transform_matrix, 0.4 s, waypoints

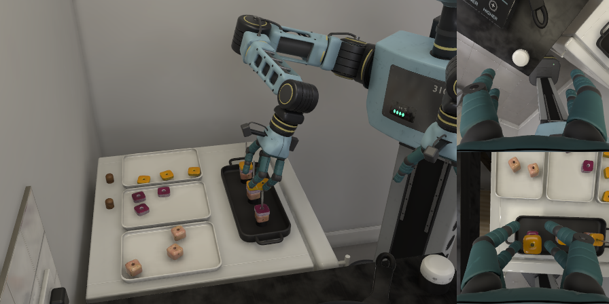R 477 -209 155, 34 -21 -92, -53 -85 0, 37, tips 19 -27 131, 19 26 131, -19 27 131, -19 -28 131. L 399 164 283, 0 0 -100, 0 -100 0, 112, tips 19 66 131, 19 -66 131, -19 -66 131, -19 66 131. Base. Camera 1164 384 837, -59 -59 -56, -70 71 -1
right matrix: 0.777 -0.529 0.341 0.477 -0.484 -0.848 -0.214 -0.209 0.402 0.002 -0.915 0.155; gripper: 0.037; thumb: 0.019 -0.027 0.131; index: 0.019 0.026 0.131; middle: -0.019 0.027 0.131; ring: -0.019 -0.028 0.131
left matrix: 1.000 0.000 -0.003 0.399 0.000 -1.000 0.001 0.164 -0.003 -0.001 -1.000 0.283; gripper: 0.112; thumb: 0.019 0.066 0.131; index: 0.019 -0.066 0.131; middle: -0.019 -0.066 0.131; ring: -0.019 0.066 0.131
base: 0.000 0.000 0.000

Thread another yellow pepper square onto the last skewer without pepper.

right matrix: 0.777 -0.530 0.341 0.479 -0.484 -0.848 -0.216 -0.209 0.404 0.003 -0.915 0.164; gripper: 0.039; thumb: 0.019 -0.028 0.131; index: 0.019 0.028 0.131; middle: -0.019 0.030 0.131
left matrix: 1.000 0.000 -0.002 0.399 0.000 -1.000 0.001 0.164 -0.002 -0.001 -1.000 0.284
